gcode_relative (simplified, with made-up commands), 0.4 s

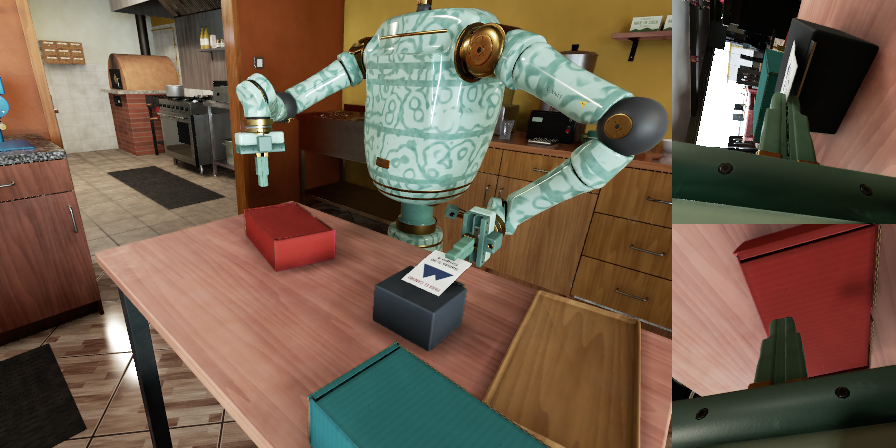R 480 -55 162, 0 9 -100, -100 4 0, 0. L 267 391 97, 96 25 -16, -15 -6 -99, 0. Base. Camera 788 832 414, -47 -80 -37, -86 50 2

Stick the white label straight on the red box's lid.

T2 G91 G1 X-16.2 Y-45.4 Z42.1 A-0.1 B-0.5 C-1.7 S0.0
